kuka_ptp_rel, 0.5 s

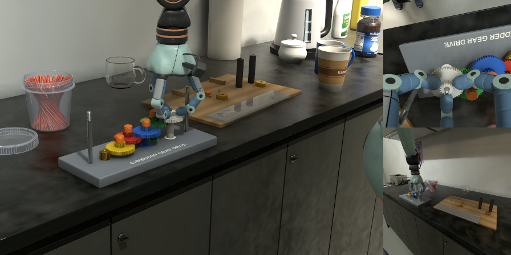R joints -42 34 107 -10 34 -5, 342 326 66, 0 0 -100, 58 81 0, 21, tips 0 -19 131, 16 9 131, -16 8 131. Torso joints 274. Base. Camera -505 1048 447, 69 -64 -34, -67 -74 3

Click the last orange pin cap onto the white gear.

PTP_REL {A1 1.05, A2 -6.65, A3 -0.08, A4 1.55, A5 6.51, A6 -3.17}
GRIP(22.5)
SET_middle({middle_x -0.5, middle_y 1.0, middle_z 0.6})
